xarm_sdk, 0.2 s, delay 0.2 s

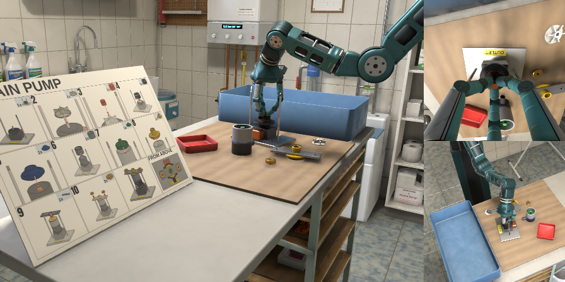R 552 165 102, 0 0 -100, -89 45 0, 8, tips 0 -11 151, 11 6 152, -12 7 152. Base. Camera -196 1160 371, 67 -68 -29, -71 -70 2
arm.set_servo_cartesian([551.7, 164.8, 102.1, 179.9, 0.2, -116.7])
arm.set_gripper_position(46)
arm.move_thumb(0.0, -11.4, 151.4)
arm.move_index(10.5, 6.1, 151.8)
arm.move_middle(-11.7, 6.7, 152.3)
base.move(0.0, 0.0, 0.0)

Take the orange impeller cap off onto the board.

arm.set_servo_cartesian([551.2, 165.6, 105.8, 179.9, 0.3, -116.7])
arm.set_gripper_position(0)
arm.move_thumb(0.0, 2.8, 143.3)
arm.move_index(-9.5, -5.3, 137.9)
arm.move_middle(10.3, -5.7, 137.5)
base.move(-0.1, 0.0, 0.0)
